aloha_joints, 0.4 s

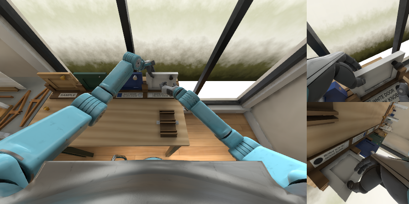R joints 24 23 -41 104 2 -41 -56, 560 -103 165, 91 -24 -34, 19 96 -19, 38, tips 15 20 124, 24 73 126, 6 74 125. L joints 55 1 -37 58 28 -57 39, 645 3 170, 0 -42 -91, -100 0 1, 19, tips 15 -29 125, 24 -63 126, 6 -63 125. Torso joints 387. Base. Head 0 56. Camera 114 0 631, 56 0 -83, 0 -100 0
[0.961, 0.014, -0.639, 1.007, 0.483, -1.002, 0.686, 0.20, 0.015, -0.029, 0.125, 0.024, -0.063, 0.126, 0.006, -0.063, 0.125, 0.417, 0.396, -0.721, 1.822, 0.030, -0.713, -0.983, 0.40, 0.015, 0.020, 0.124, 0.024, 0.073, 0.126, 0.006, 0.074, 0.125, 0.387, 0.000, 0.000, 0.000, 0.000, 0.978]

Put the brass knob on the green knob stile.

[0.973, 0.066, -0.620, 1.116, 0.507, -1.104, 0.690, 0.26, 0.015, -0.027, 0.125, 0.024, -0.066, 0.126, 0.006, -0.066, 0.125, 0.426, 0.209, -0.574, 1.815, 0.053, -0.979, -0.573, 0.40, 0.015, 0.020, 0.124, 0.024, 0.074, 0.126, 0.006, 0.074, 0.125, 0.387, 0.000, 0.000, 0.000, 0.000, 0.978]
